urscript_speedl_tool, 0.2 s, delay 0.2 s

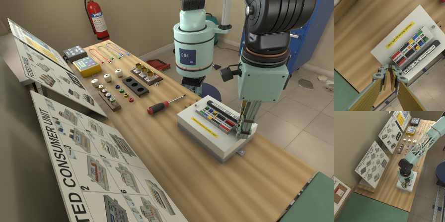R 190 442 369, 0 100 0, 24 0 97, 8. Base. Camera 534, -7 67 73, 100 10 0

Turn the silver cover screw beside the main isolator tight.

speedl(in_tool([0.006, -0.014, 0.000, 0.00, 0.00, 1.51]), a=5)
rq_move(245)
set_base([0.000, 0.000, 0.00])
